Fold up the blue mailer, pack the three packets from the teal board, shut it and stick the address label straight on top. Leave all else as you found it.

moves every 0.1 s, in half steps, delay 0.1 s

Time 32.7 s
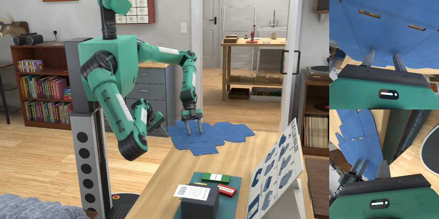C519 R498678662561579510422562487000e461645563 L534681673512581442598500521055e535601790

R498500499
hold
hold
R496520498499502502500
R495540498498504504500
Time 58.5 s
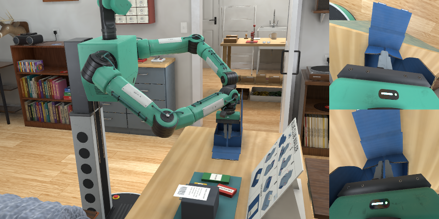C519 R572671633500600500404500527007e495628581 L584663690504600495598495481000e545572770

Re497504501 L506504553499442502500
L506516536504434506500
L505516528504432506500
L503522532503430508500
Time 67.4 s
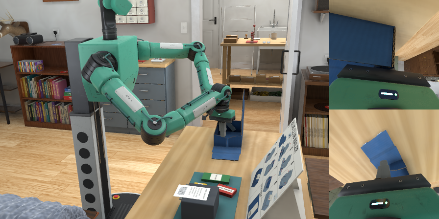C519 R563662616505600502424503565000e483629566 L589680677559579483527500596009e546584763

R483506464501566507500e488492483
R486508463507566508500e485494480 L500502504498500499500
R489512462516564507500 L500504504496500500500
R493518462530558507500 L500502504494500499500
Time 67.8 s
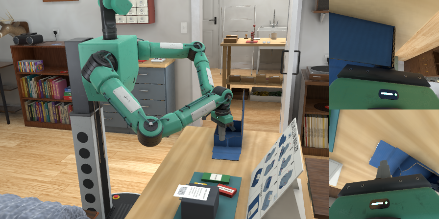C519 R560664607501600506469494595000e478630562 L589680678559579482527502596009e546585764

R495522463539554502500 L500502504493500501500
R499524460544552500500 L500504504490500502500e498506510
R499526460544550500500 L500502504488500501500
R501536465539546500500 L500502504491500500500
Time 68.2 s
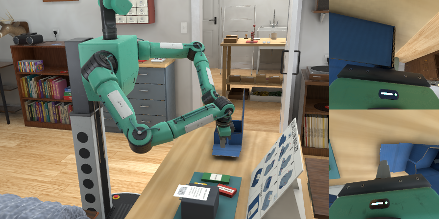C519 R560669598506593535507465593000e467637560 L589680678557579477527508596009e545585767

R504546476533538500500 L500504504493500501500
R506556492522522499500
R507558503 L500504504496500498500
R506538507500502500500
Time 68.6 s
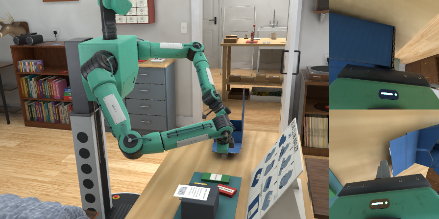C519 R561681595513586549523449583000e461643562 L589680678557578475526512596009e545585769

R500514504
L501504503
hold
hold
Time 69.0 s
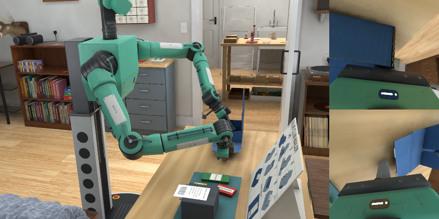C519 R561683596513587548524450583000e461644562 L589680678556579475526512596009e545585769

hold
R499496502
R497494501
hold
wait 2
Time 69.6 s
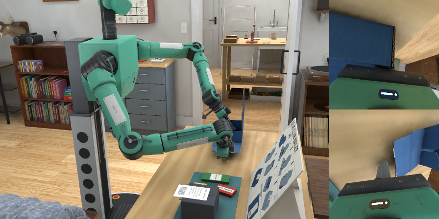C519 R561682596513587548524450583000e461644562 L589680678556579475526512596009e545585769

R504498520516500494500
R510496535534500489500
R508496535541500488500 L501502503501500498500
R506490525541500488500 L501502503503500497500
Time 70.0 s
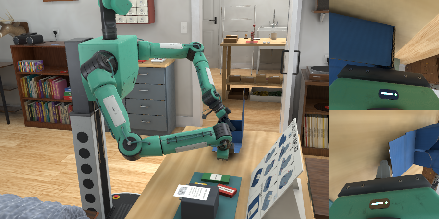C519 R563682601518575564520434572000e460647565 L589680678556579475527512596009e545585768

R503480521542500486500 L499502502507500494500
R503470521539500487522 L499502502511500494500
R504466520531500490500 L499502502511500494500
R504466520521500492540 L500502500511500494500
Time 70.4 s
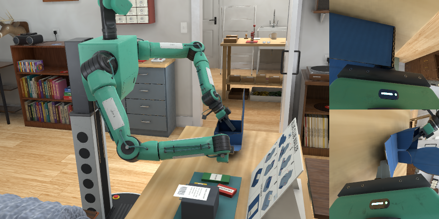C519 R564677605523553582514415551019e458651570 L589680678558579481527504596009e546584765

R506468525511500496531 L503506499507500494500
R507470532504500500538 L503508499
R509476537499500502500 L504510500
R509484537497500501500 L504512500500500496500
